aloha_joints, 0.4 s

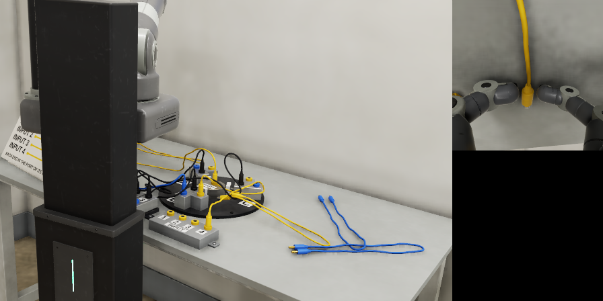R joints -23 67 18 87 -28 15 -103, 575 423 5, 14 29 -95, -86 50 3, 21, tips 0 -23 157, 30 126 156, 0 21 160, -30 121 160. Torso joints 881. Base. Camera -1023 -729 636, 88 38 -30, 41 -91 6
[-0.398, 1.165, 0.311, 1.517, -0.489, 0.268, -1.790, 0.13, 0.000, -0.023, 0.157, 0.030, 0.126, 0.156, 0.000, 0.021, 0.160, -0.030, 0.121, 0.160, 0.881, 0.000, 0.000, 0.000]

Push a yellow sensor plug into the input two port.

[-0.406, 1.167, 0.302, 1.517, -0.489, 0.259, -1.783, 0.07, 0.000, -0.019, 0.158, 0.030, 0.124, 0.157, 0.000, 0.015, 0.160, -0.030, 0.125, 0.156, 0.881, 0.000, 0.000, 0.000]
